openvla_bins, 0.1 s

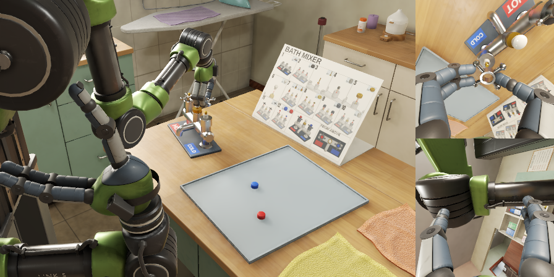R -192 -1 497, -72 -56 -41, -69 64 33, 126, tips 0 -75 146, 12 74 147, -12 74 147. L -9 -116 1375, 0 85 53, 36 -49 79, 29, tips 0 24 129, 12 -22 130, -12 -23 130. Base. Camera 1666, 0 -85 -53

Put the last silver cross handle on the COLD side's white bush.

128 128 128 128 128 128 255 128 128 128 128 128 128 128 128 128 128 128 128 129 128 128 30 128 128 128 128 128 128 128 128 128 128 128 128
